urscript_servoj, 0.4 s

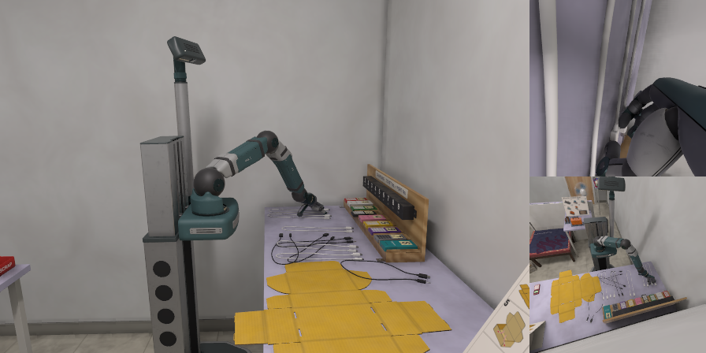R joints -48 63 84 -29 -67, 573 532 3, 81 7 -59, -9 100 0, 11, tips 17 29 106, 18 65 108, 6 43 75. Torso joints 590. Base. Camera 285 -1303 580, -2 98 -20, 100 1 -3
servoj([-0.8371, 1.1000, 1.4601, -0.5001, -1.1607])
rq_move(226)
set_thumb([0.017, 0.029, 0.106])
set_index([0.018, 0.065, 0.108])
set_middle([0.006, 0.043, 0.075])
set_torso([0.590])
set_base([0.000, 0.000, 0.0000])

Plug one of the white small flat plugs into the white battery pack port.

servoj([-0.8335, 1.1063, 1.4496, -0.4963, -1.1600])
rq_move(223)
set_thumb([0.017, 0.028, 0.107])
set_index([0.017, 0.066, 0.108])
set_base([0.000, 0.000, 0.0003])
